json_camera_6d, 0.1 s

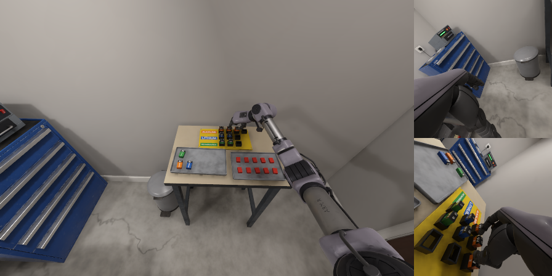R 171 -64 873, -6 38 92, -98 -22 3, 20, tips 15 22 124, 23 70 126, 5 44 74, -11 40 66, -27 38 60. L -394 534 403, 0 71 70, 66 53 -53, 96, tips 15 12 123, 26 -105 124, 5 -106 125, -16 -106 122, -40 -102 103. Base. Head -41 45. Camera 655, 0 -71 -70
{"right": {"position": [0.171, -0.064, 0.873], "rotation": [-0.214, 0.900, -0.380, -0.975, -0.220, 0.027], "gripper": 0.020, "thumb": [0.015, 0.022, 0.124], "index": [0.023, 0.070, 0.126], "middle": [0.005, 0.044, 0.074], "ring": [-0.011, 0.040, 0.066], "little": [-0.027, 0.038, 0.060]}, "left": {"position": [-0.394, 0.534, 0.403], "rotation": [0.750, -0.465, 0.470, 0.661, 0.528, -0.533], "gripper": 0.096, "thumb": [0.015, 0.012, 0.123], "index": [0.026, -0.105, 0.124], "middle": [0.005, -0.106, 0.125], "ring": [-0.016, -0.106, 0.122], "little": [-0.040, -0.102, 0.103]}, "base": [0.000, 0.000, 0.000], "head": [-0.722, 0.781]}

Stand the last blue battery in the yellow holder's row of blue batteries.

{"right": {"position": [0.129, -0.041, 0.851], "rotation": [-0.227, 0.867, -0.443, -0.972, -0.227, 0.053], "gripper": 0.020, "thumb": [0.014, 0.022, 0.124], "index": [0.023, 0.071, 0.126], "middle": [0.005, 0.044, 0.075], "ring": [-0.011, 0.040, 0.066], "little": [-0.027, 0.038, 0.060]}, "left": {"position": [-0.395, 0.534, 0.403], "rotation": [0.750, -0.466, 0.469, 0.661, 0.528, -0.533], "gripper": 0.096, "thumb": [0.015, 0.012, 0.123], "index": [0.026, -0.105, 0.124], "middle": [0.005, -0.106, 0.125], "ring": [-0.016, -0.106, 0.122], "little": [-0.040, -0.102, 0.103]}, "base": [0.000, 0.000, 0.000], "head": [-0.721, 0.781]}
